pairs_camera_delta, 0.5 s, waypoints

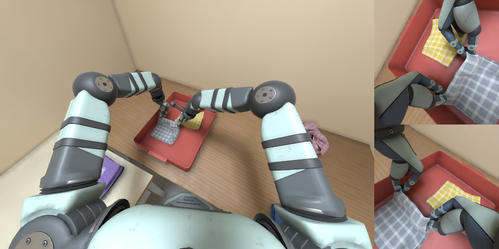R -46 -6 701, -52 69 50, 26 -44 86, 0, tips 12 30 105, 20 41 105, 7 42 104, -8 36 47. L -146 -50 730, -32 82 47, -51 27 -82, 0, tips 14 -31 106, 21 -43 106, 8 -44 106, -8 -36 47. Base. Head 5 55. Camera 638, 0 -57 -82

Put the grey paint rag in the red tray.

R: position x=+4 y=+6 z=+21 rotation rx=+0.1 ry=+0.0 rz=+0.0 thumb thumb_x=+3 thumb_y=+22 thumb_z=-9 index index_x=-4 index_y=-12 index_z=-5 middle middle_x=-2 middle_y=-8 middle_z=-4 ring ring_x=+0 ring_y=+0 ring_z=+0 | L: position x=+3 y=+5 z=+21 rotation rx=+0.1 ry=+0.0 rz=+0.0 thumb thumb_x=+1 thumb_y=-24 thumb_z=-10 index index_x=-4 index_y=+11 index_z=-5 middle middle_x=-3 middle_y=+10 middle_z=-5 ring ring_x=+0 ring_y=+0 ring_z=+0 | base forward=+0 left=+0 turn_left=+0.0
